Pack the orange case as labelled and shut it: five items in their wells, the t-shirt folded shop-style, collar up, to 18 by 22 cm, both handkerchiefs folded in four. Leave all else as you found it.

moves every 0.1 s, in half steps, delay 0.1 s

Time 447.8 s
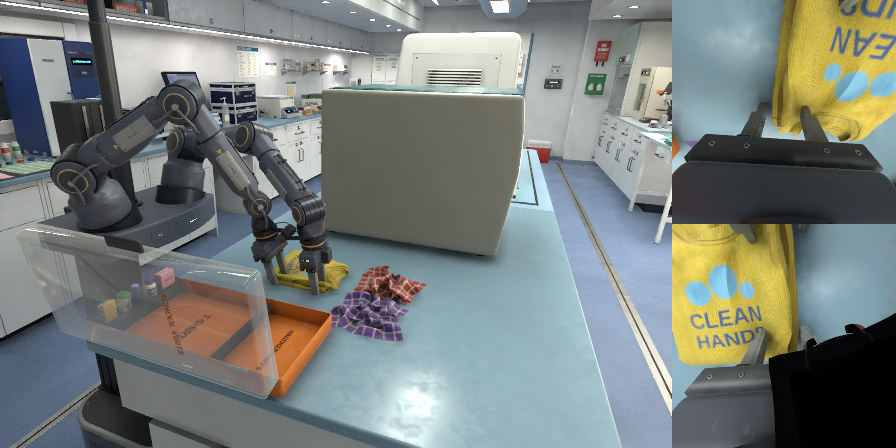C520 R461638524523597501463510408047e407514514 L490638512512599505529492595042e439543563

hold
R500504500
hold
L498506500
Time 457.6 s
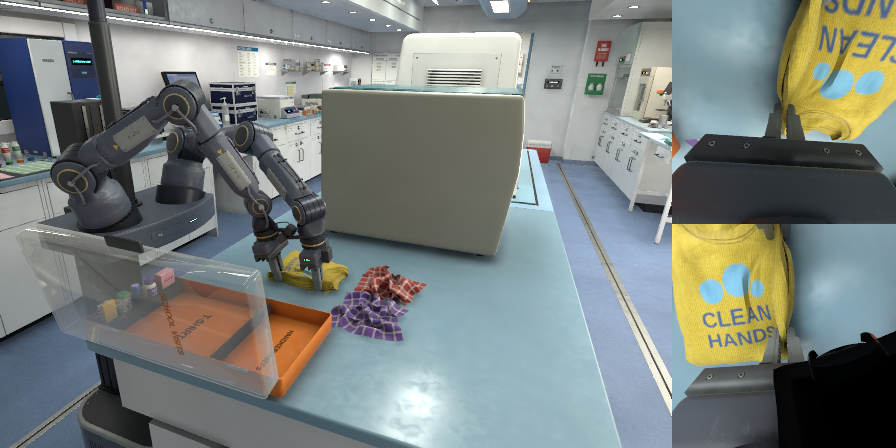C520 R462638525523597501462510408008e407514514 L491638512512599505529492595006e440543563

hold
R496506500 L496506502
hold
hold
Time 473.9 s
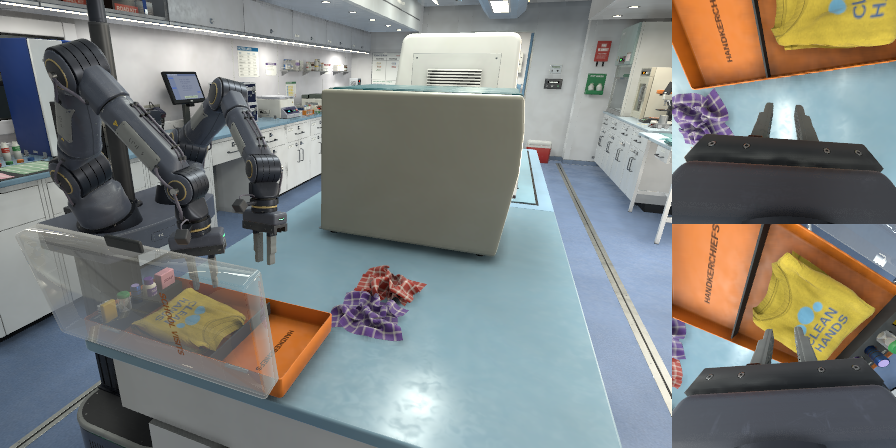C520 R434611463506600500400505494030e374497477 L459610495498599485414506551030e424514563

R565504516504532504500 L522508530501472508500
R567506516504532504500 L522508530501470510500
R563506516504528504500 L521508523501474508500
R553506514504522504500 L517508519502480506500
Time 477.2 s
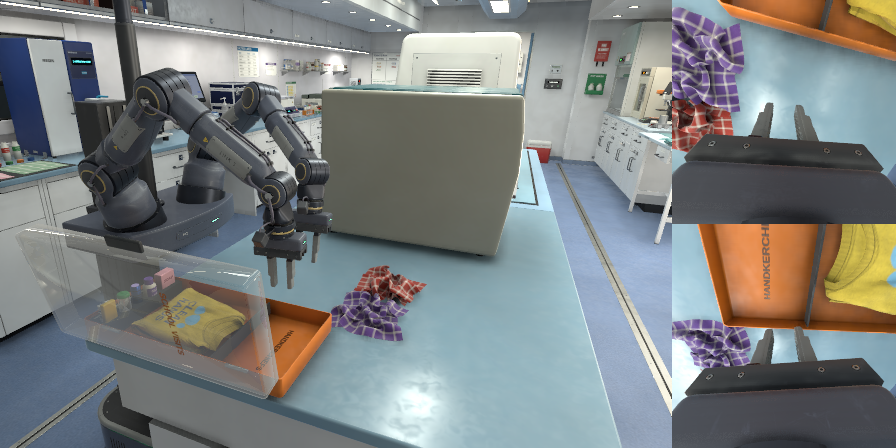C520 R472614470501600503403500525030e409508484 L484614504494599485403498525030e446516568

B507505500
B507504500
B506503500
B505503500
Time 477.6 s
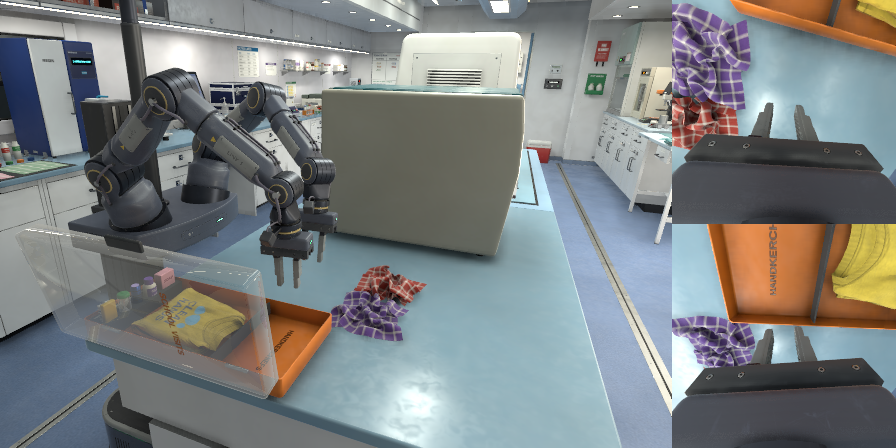C520 R475614471501600503403500525030e413508485 L487614505494599485403498525030e450516569

B504503500
B504502500
hold
B502501500
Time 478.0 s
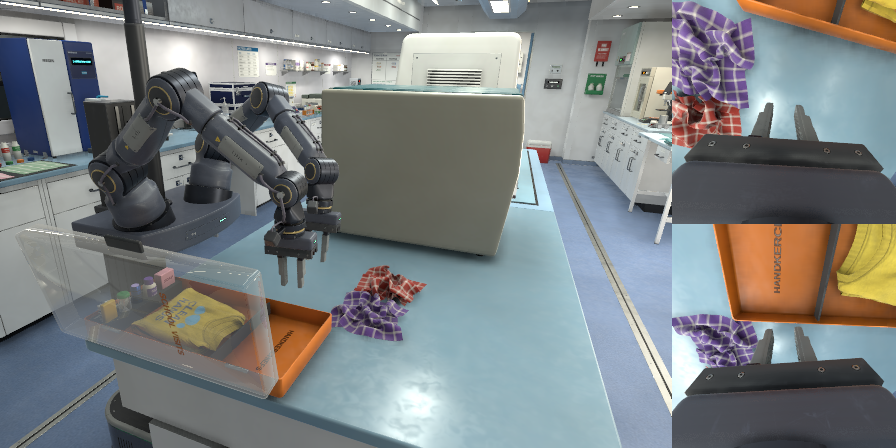C520 R477614471501600503403500525030e414508485 L489614505494599485403498525030e451516569

hold
hold
hold
hold
B501501500
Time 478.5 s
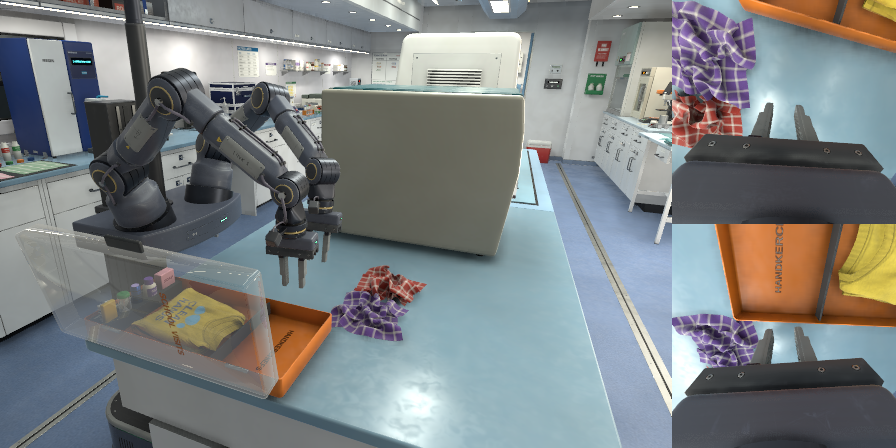C520 R477614471501600503403500525030e415508485 L489614505494599485403498525030e452516569

hold
B502501500
hold
B502501500
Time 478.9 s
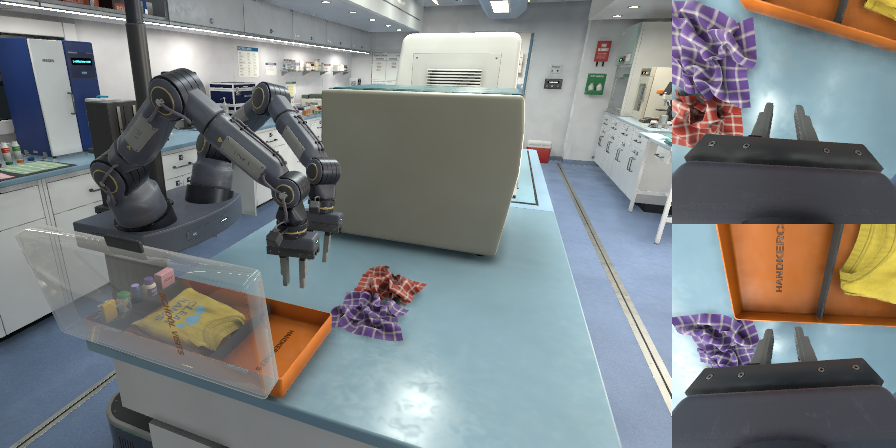C520 R477614471501600503403500525030e416508485 L490614505494599485403498525030e453516569

B503502500
B503502500
R500498502 B503502500
B503502500
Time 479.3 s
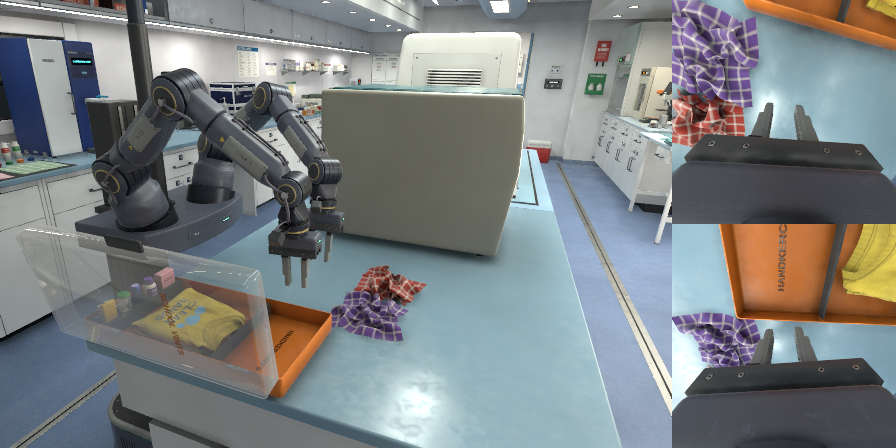C520 R479614471501600503403500525030e417508486 L491614506494599485403498525030e454516569

B504502500
B504502500
B504502500
B504502500
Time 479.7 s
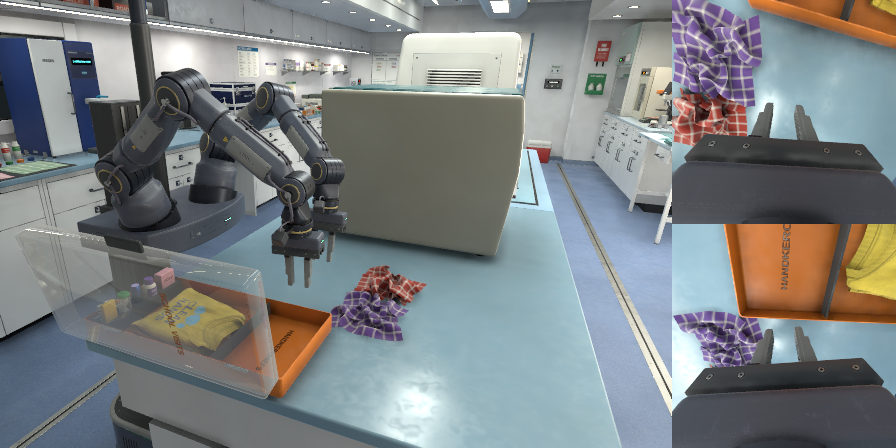C520 R481614471501600503403500525030e419508486 L493614506494599485403498525030e456516570

B504503500
B504503500
B504503500
B504502500
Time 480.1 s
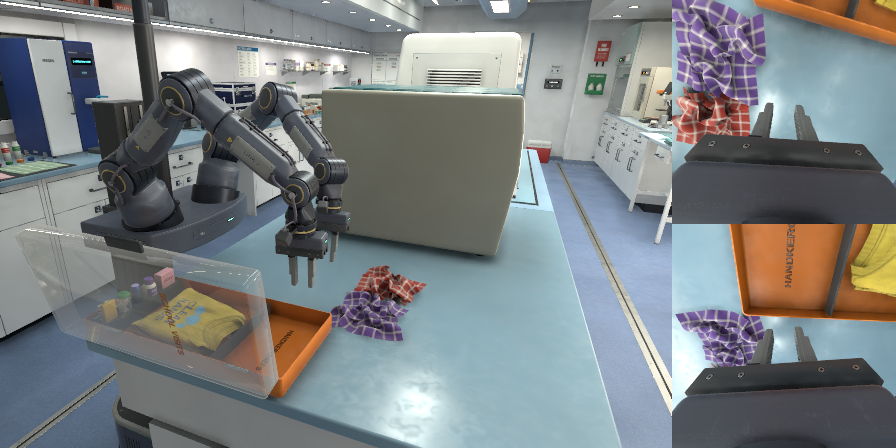C520 R483614472501600503403500525030e421508486 L495614506494599485403498525030e458516570

B505503500
B505503500
B505503500
B504502500
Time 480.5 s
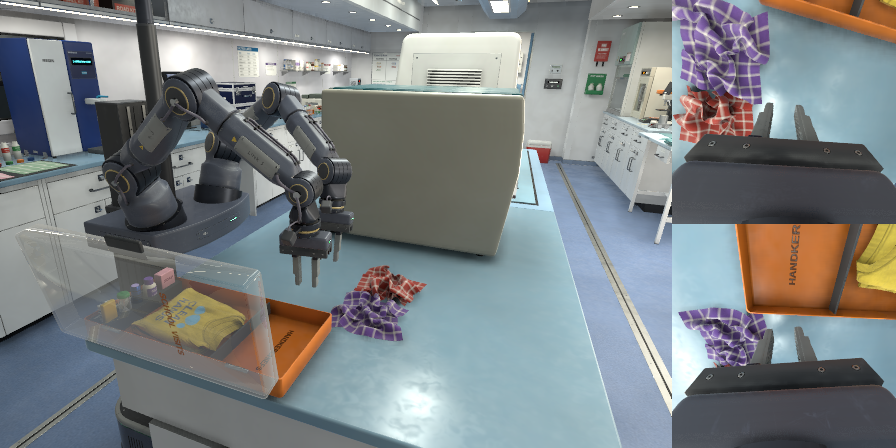C520 R485614472501600503403500525030e423508487 L497614507494599485403498525030e460516570

B504503500
B505503500
B505503500
B505503500
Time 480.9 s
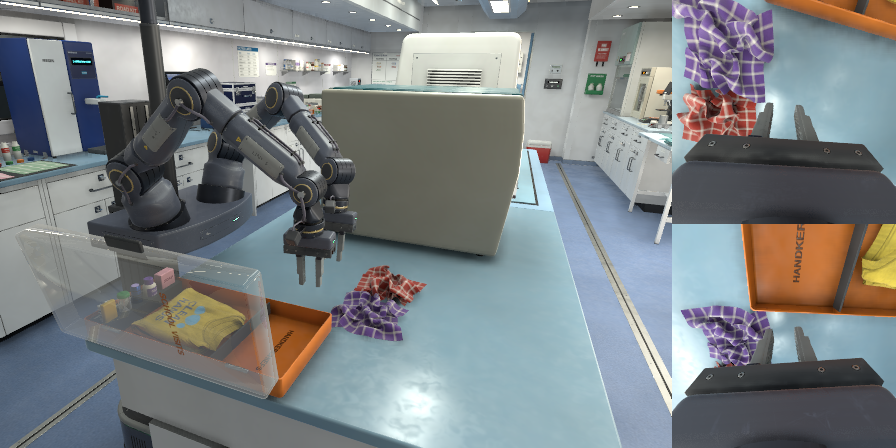C520 R488614473501600503403500525030e426508487 L500614507494599485403498525030e463516571

B504503500
B504502500
B504502500
B504502500
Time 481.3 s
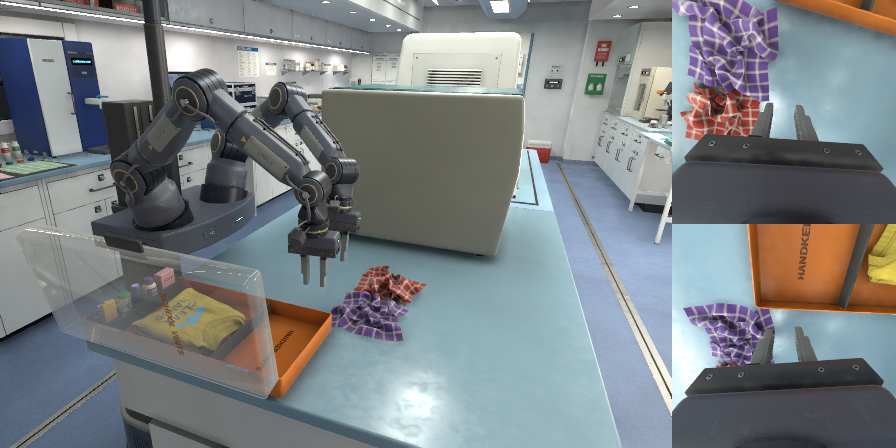C520 R489614473501600503403500525030e428508487 L501613507494599485403498525030e465516571

B504502500
B504502500
B503502500
B503502500
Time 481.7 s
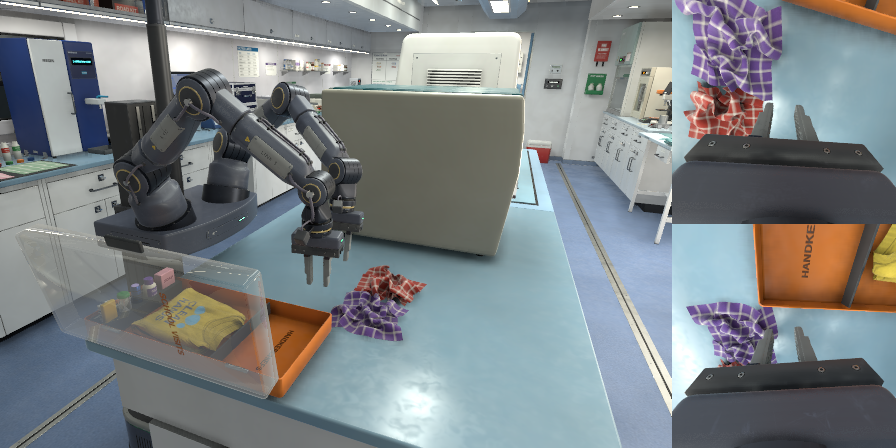C520 R491614473501600503403500525030e429508487 L504614507494599485403498525030e467516571

B503502500
B503502500
B502502500
B502501500
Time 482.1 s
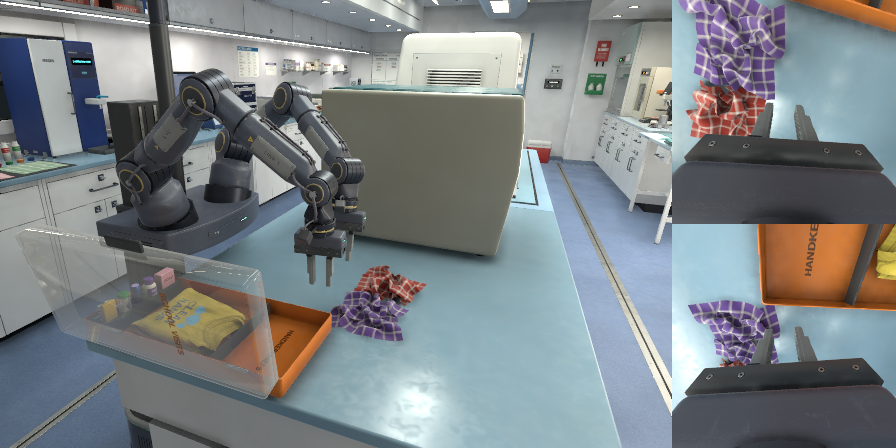C520 R493614473501600503403500525030e431508488 L505614508494599485403498525030e468516572

B502501500
hold
B501501500
hold
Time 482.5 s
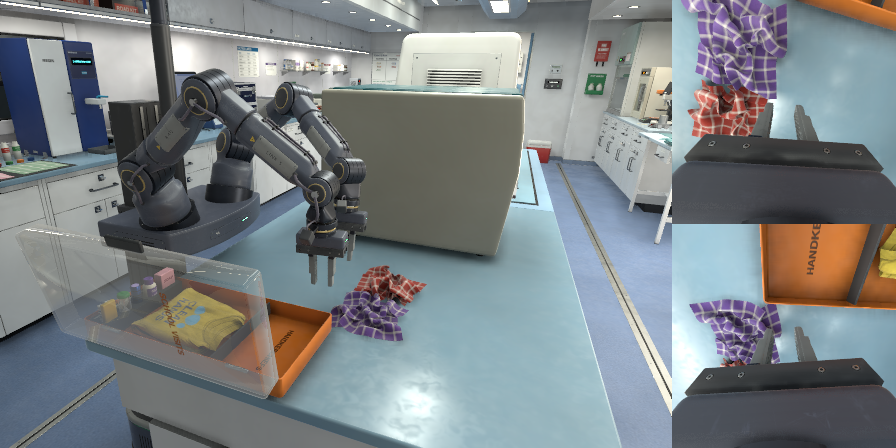C520 R494614473501600503403500525030e432508488 L506614508494599485403498525030e469516572

hold
B501500500
hold
hold
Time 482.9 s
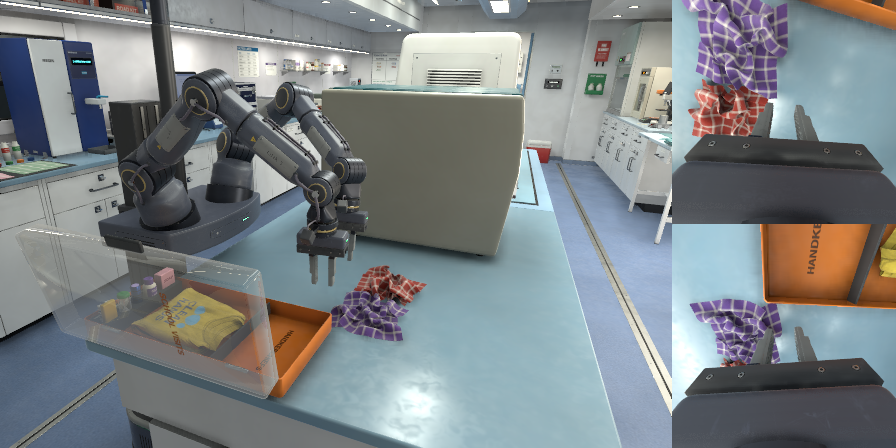C520 R494614474501600503403500525030e432508488 L506613508494599485403498525030e469516572

hold
hold
R506510498 L504510496
R512524497498498500496 L511526489502498500497
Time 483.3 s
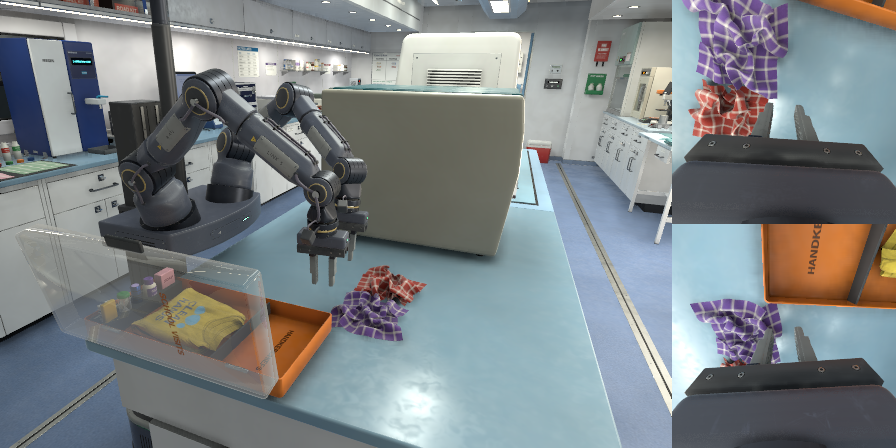C520 R495615473501600503403501525030e433509488 L506614508494599485403498525030e469517571

R518542495496496502500 L517544485504496498500
R518554493496496502494 L517554485504494498500
R512560495 L511560489
R504562498498498500500 L504562494502498498500
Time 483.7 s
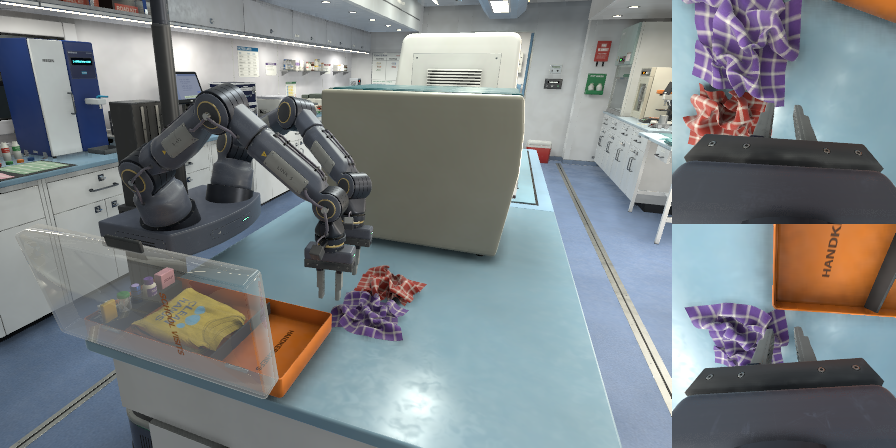C520 R498626472500600501402500522024e439518487 L510626504495599488403497522027e471528566

R502556500 L500556498
R500548502 L500548500
R500534502 L500534502
R498524502 L500524502
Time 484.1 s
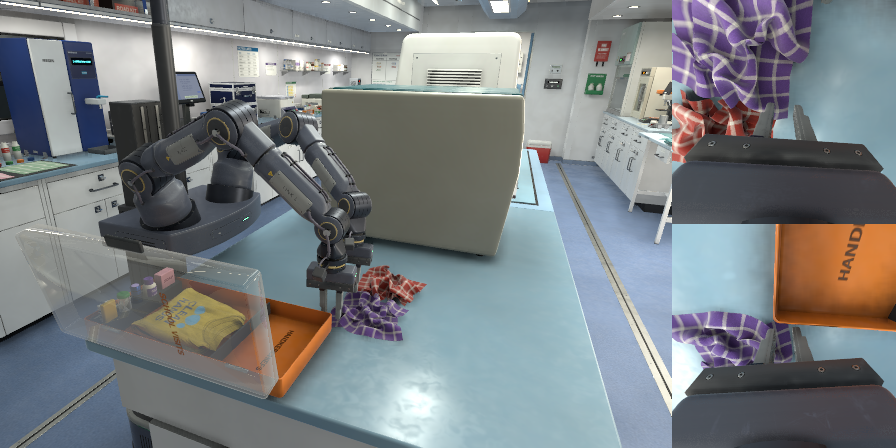C520 R499637472500600500402500521024e443525487 L510637504495599489402498522027e473536563

R498512502 L498510502
L498502502
hold
hold
hold
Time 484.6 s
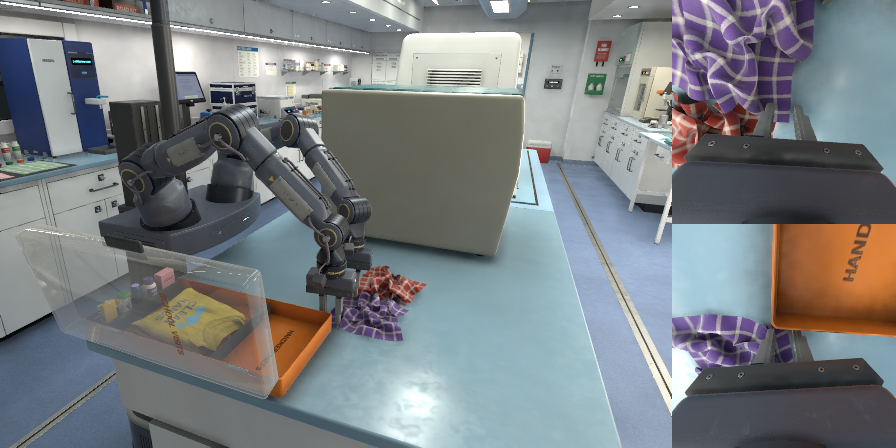C520 R499639472500600500402500521024e443526487 L510638504495599489402498522027e473537563

hold
hold
R498496502 L498498500
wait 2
R500498502
hold
R500500502
R500504502 L500502504500498500500
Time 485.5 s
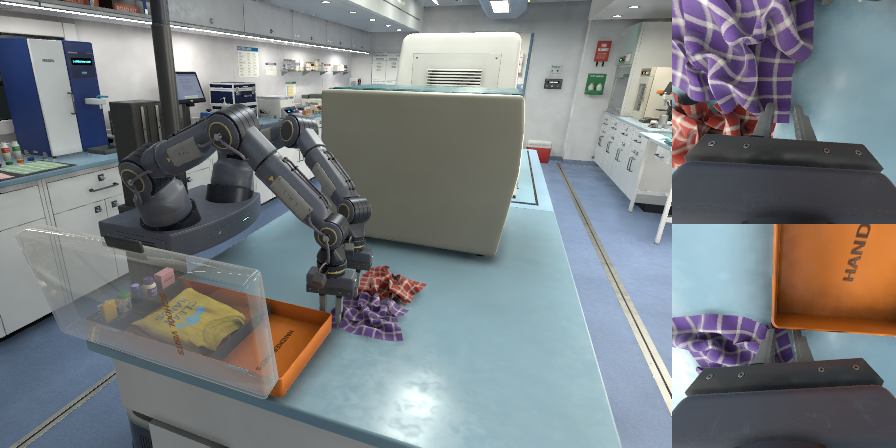C520 R499639472500600500402500521024e443526487 L510638503495599489402498522027e473537563

R500504500
R500502500 L500502504
hold
hold
hold
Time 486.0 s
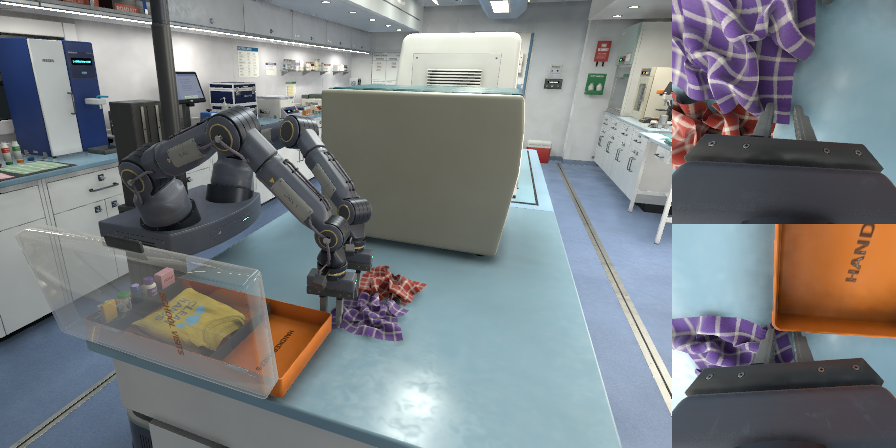C520 R499639471500600500402500521024e444527487 L511639504496599489402498521027e473538563

hold
R498500502 L500500502
R498502502 L500502502
R498504502 L498504502
R498506502
R498504502
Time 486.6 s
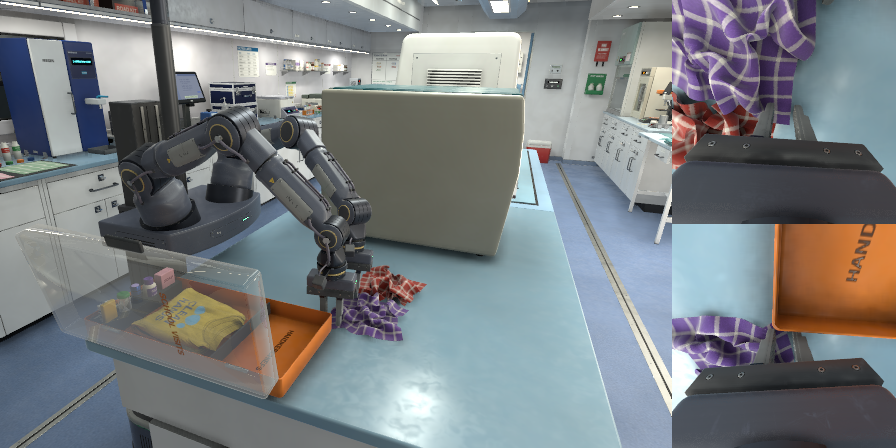C520 R499640471500600500402500521024e444527487 L511639504496599489402498521027e473538563

R498504502500500500496 L498504502500500502496
hold
R498504502500500502492 L498504502500500500492
hold
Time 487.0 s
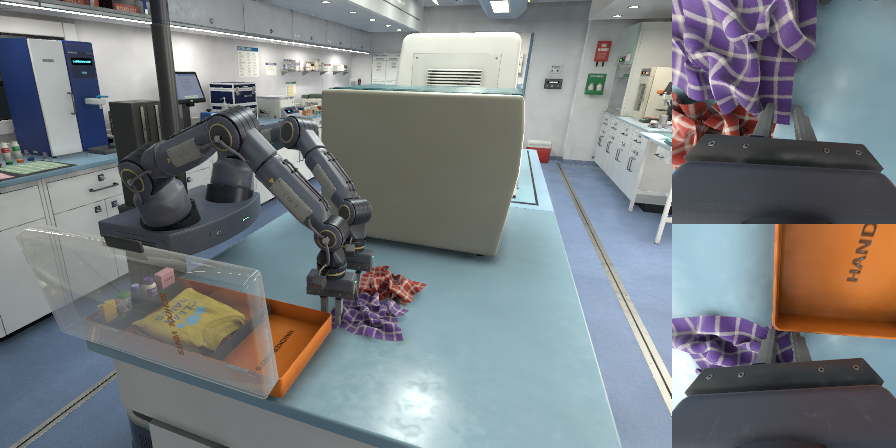C520 R499640471501600500402501521015e444527487 L511639503496599489402498521019e473538563

R496502504 L496502504
L496502504500500502500
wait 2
R496504502
L496504502
L496504502500500500497
L496504502500500502490
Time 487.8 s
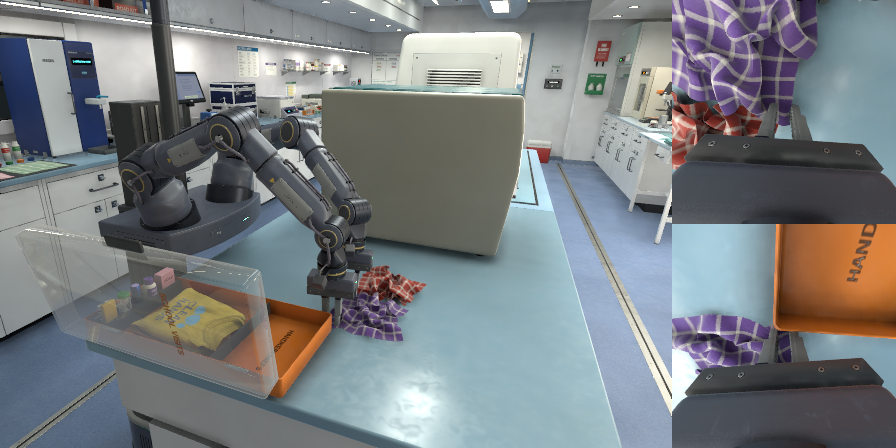C520 R499640471500600500402501521016e444527487 L511639503496599488402498521019e473538563

L498502502500500502497
L498504504500500502504
hold
R496502504
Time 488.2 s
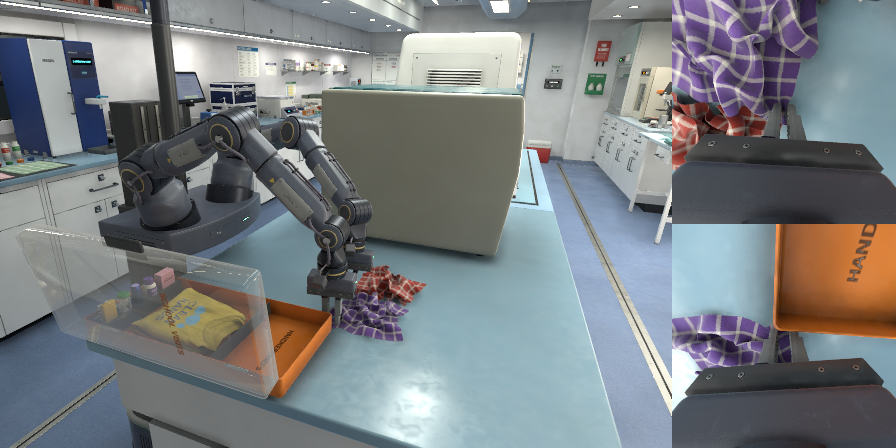C520 R499640471501600500402501521016e444527487 L511639503495599488402498521015e473538563

hold
R498504502 L498502502
R498504502
hold
R496504502500500500496 L498504504500500500494
hold
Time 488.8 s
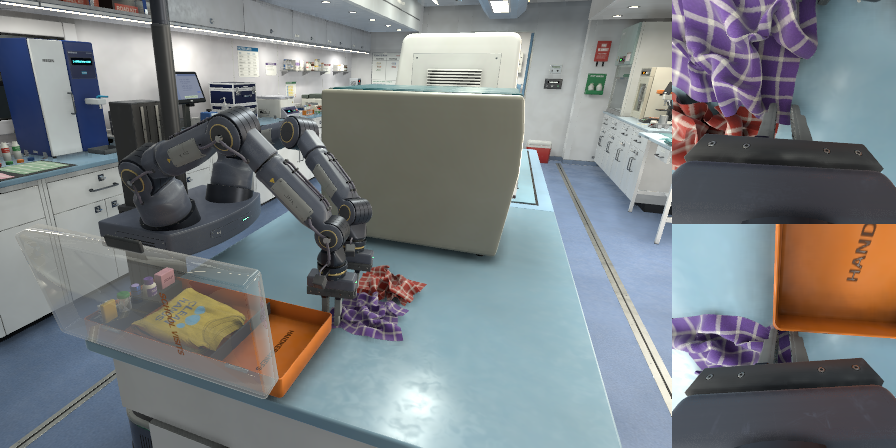C520 R499640471501600500402501521016e444527487 L511639503495599488402498521019e473538563

R498502502 L498502502500500500494
hold
hold
R496504502 L496504504
R496504502500500502497 L498504504500500500496
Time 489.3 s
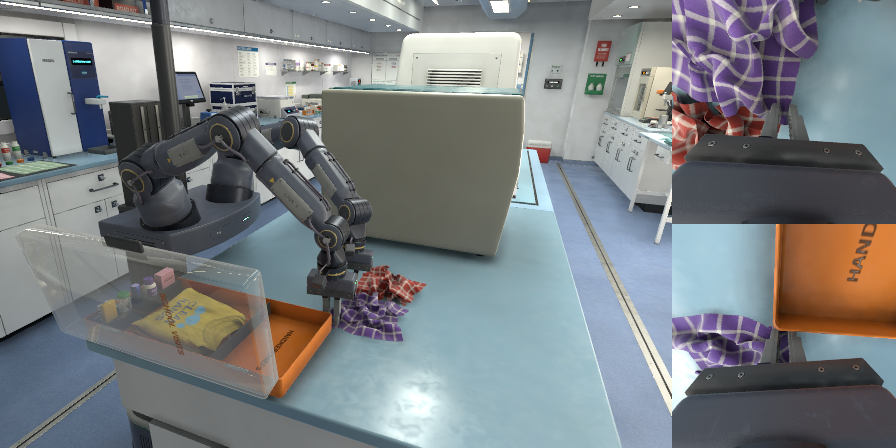C520 R499640471501600500402501521011e444527487 L511639503495599488402498521013e473538563

hold
hold
hold
R496502504500500500497 L498504502500500500497
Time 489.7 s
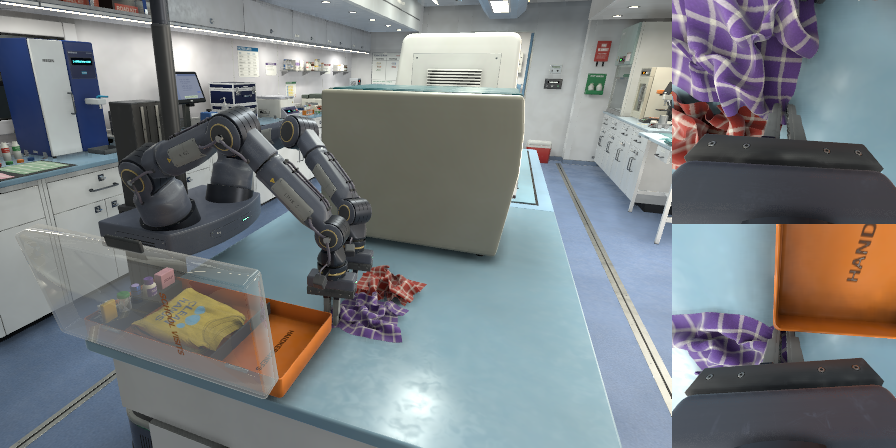C520 R499640471500600499402500521007e444527487 L511639503496599488402498521008e473538563

hold
R498504502500500502507 L496502502502500502505
R498504502
L498504502500500500500
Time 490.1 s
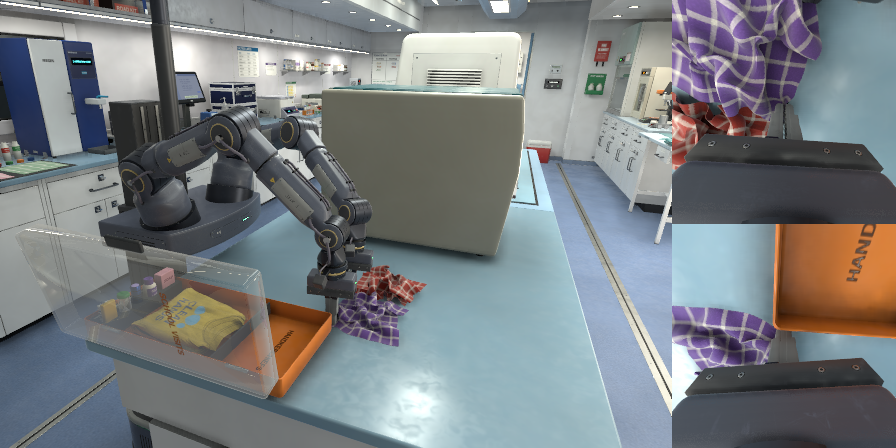C520 R499640471500600499402500521000e444527487 L511639503495599489402497521002e473539563

hold
R498504502502500500495 L498504502500500500495
L498502502
R498504502500500500500
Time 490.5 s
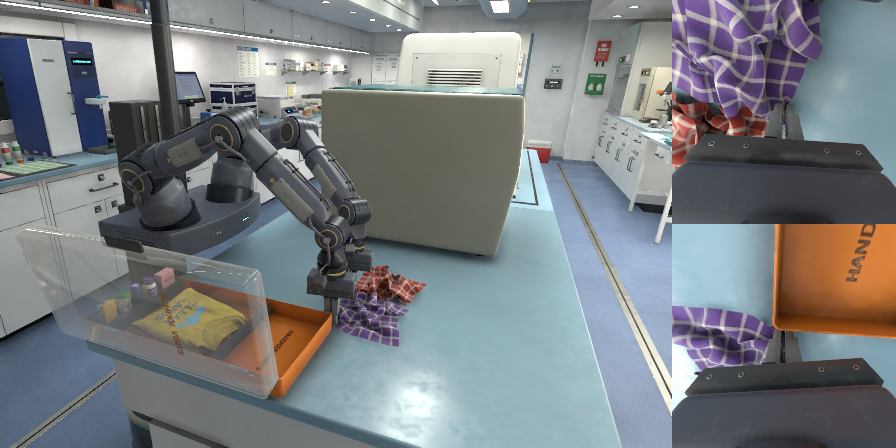C520 R499640471500600500402500521004e444527487 L511639503495599489402498521004e473539563

hold
hold
R496502502
hold
L498504504
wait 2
R498496502
R498494504500500502510
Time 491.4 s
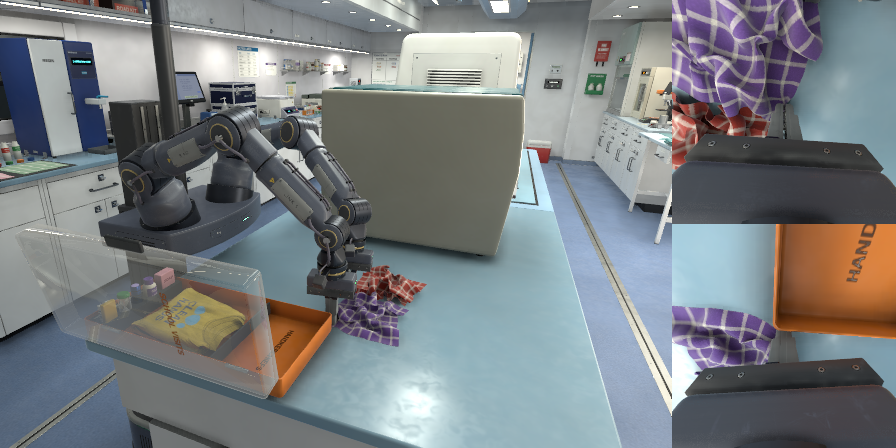C520 R499639471500600500402500521000e444527487 L511639503495599489402498521002e473538563

R498488504502500500509
R498482502502500500526
R498478500
R500478502500500500532
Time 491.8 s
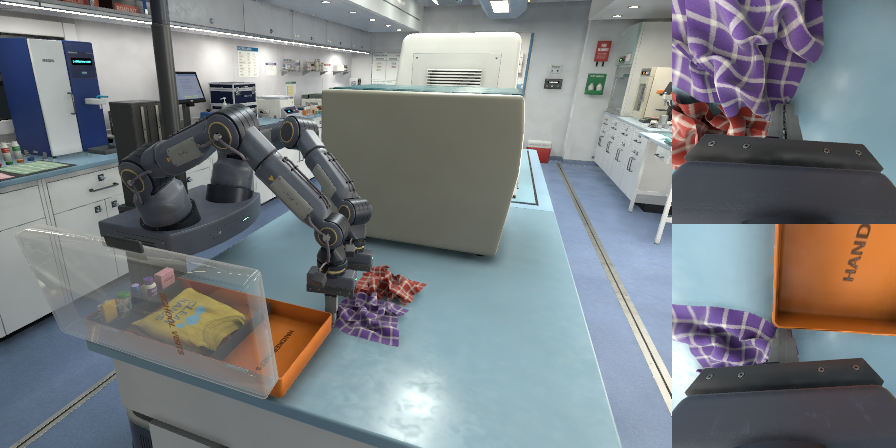C520 R499637471500600501402500521000e443525487 L511639503495599489402498521002e473538563

R498484502
R498490502
hold
hold
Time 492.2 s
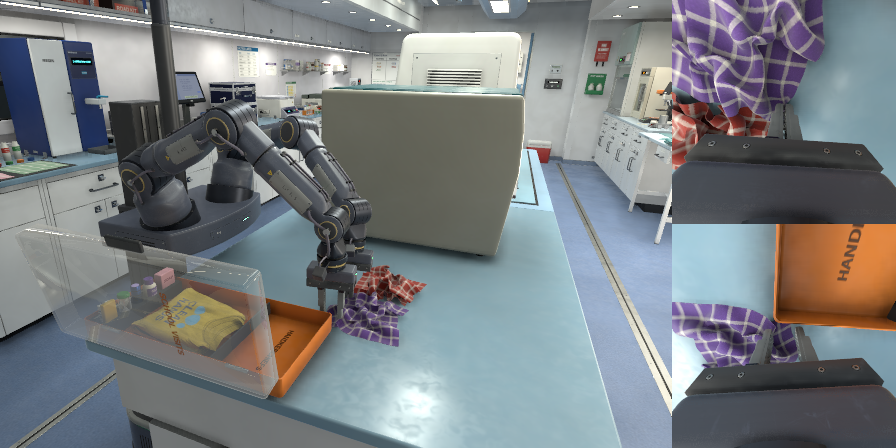C520 R499634471500600501402500521032e442523487 L511639503495599489402498521002e473538563

hold
R500488504 L496496504500502500500
R498478504498500500500 L495488508500504500500
R496466504498500500503 L493478510500504500500
R496460506500500500504 L491472513498504500500
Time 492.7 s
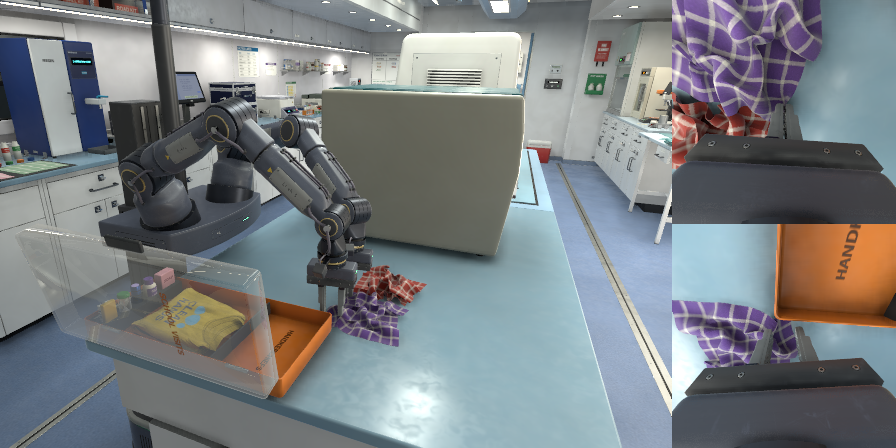C520 R499630472500600500402500521032e441520488 L510637504495599489403498523002e473536564

R495460508500500500500 L489472519498508500500
R493466510 L486478527500512498500
R493476510498500500500 L486488535500518498500
R495484512 L485496539500520498500
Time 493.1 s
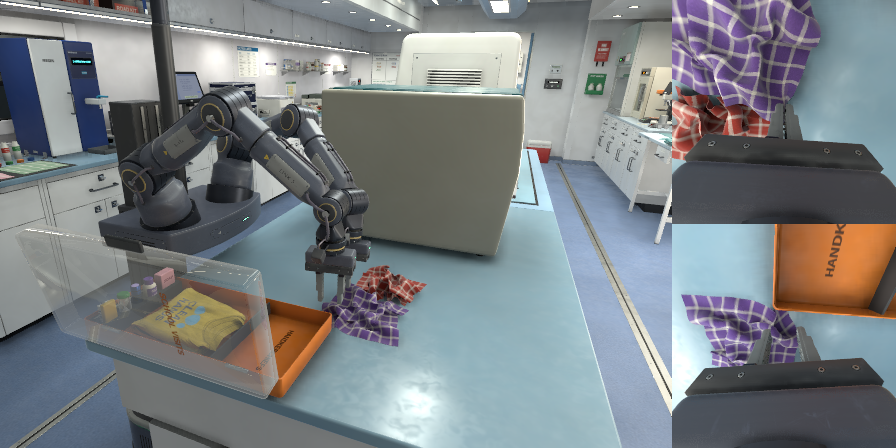C520 R498623473500600500402500521036e438515489 L508633509495599489404499530002e473528568

R495490512 L485500543500520498500
R495492512 L485498541498518498500
R495494512 L487498543498518498500
R497496514 L487500543500516498500
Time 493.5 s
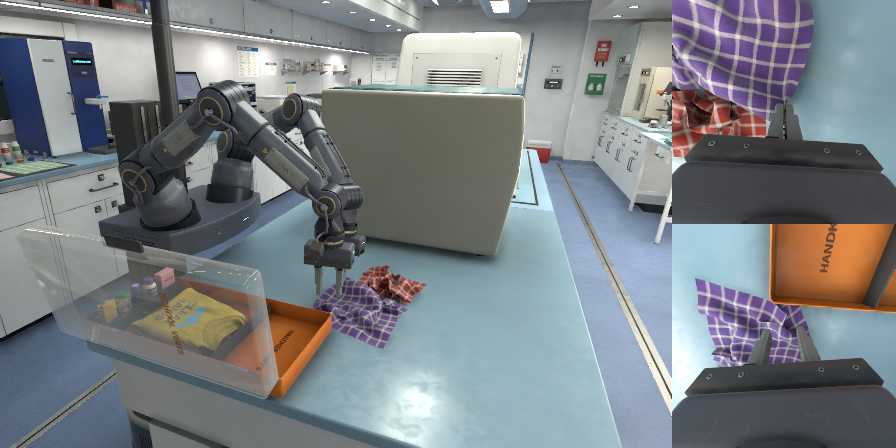C520 R497622475500600499402500521036e438513491 L505633517495599488410501543002e474522573

R497496512 L487500543500514500500
R497496512 L489500539500512500500
R497498510 L492500538500512498500
R495498510 L492500532500510498500
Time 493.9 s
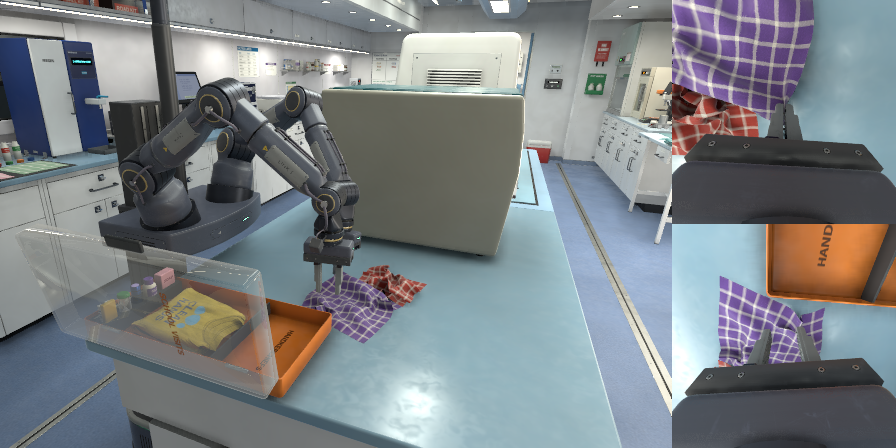C520 R497621477500600499402500521036e438512492 L503633526495599489415501552002e475518579

R495498508 L492500524500508500500
R498498506 L495500518
L497500510500502500500
L498498504
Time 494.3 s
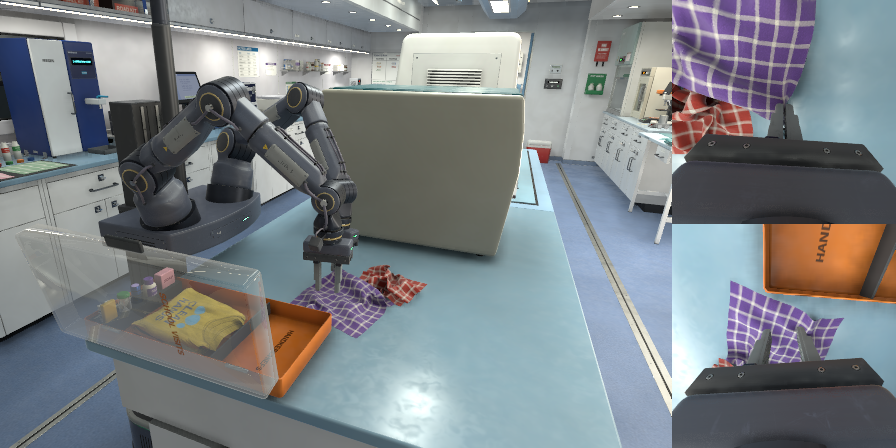C520 R497621479500600499402500521036e438512492 L502633531495599489417502556002e476516581

hold
hold
R485500509500504500500
R473500516500508500500
